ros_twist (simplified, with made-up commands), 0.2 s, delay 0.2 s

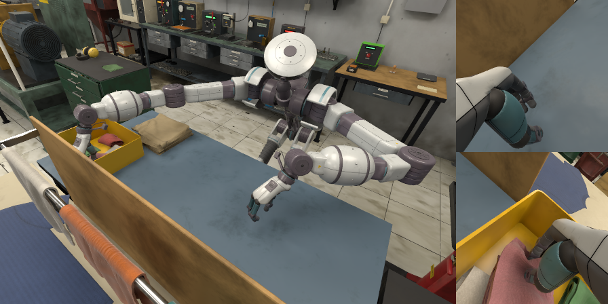R 985 -568 32, -19 -4 -98, 96 20 -19, 6, tips 23 46 152, 29 71 154, 6 73 153. L 732 236 78, -1 0 -100, -94 34 0, 39, tips 22 -28 153, 30 -88 155, 5 -88 155. Base. Camera 1312 461 825, -65 -45 -61, -60 80 5

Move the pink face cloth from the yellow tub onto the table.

right_twist: {linear: {x: -0.003, y: 0.000, z: 0.042}, angular: {x: 0.00, y: 0.00, z: 0.00}}
right_gripper: {position: 0.000}
right_thumb: {thumb_x: -0.001, thumb_y: 0.008, thumb_z: 0.002}
right_index: {index_x: 0.000, index_y: 0.000, index_z: 0.000}
right_middle: {middle_x: 0.000, middle_y: 0.000, middle_z: 0.000}
left_twist: {linear: {x: 0.000, y: 0.000, z: 0.000}, angular: {x: 0.00, y: 0.00, z: 0.00}}
left_gripper: {position: 0.039}
left_thumb: {thumb_x: 0.000, thumb_y: 0.000, thumb_z: 0.000}
left_index: {index_x: 0.000, index_y: 0.000, index_z: 0.000}
left_middle: {middle_x: 0.000, middle_y: 0.000, middle_z: 0.000}
cmd_vel: {linear: {x: 0.000, y: 0.000}, angular: {z: 0.00}}
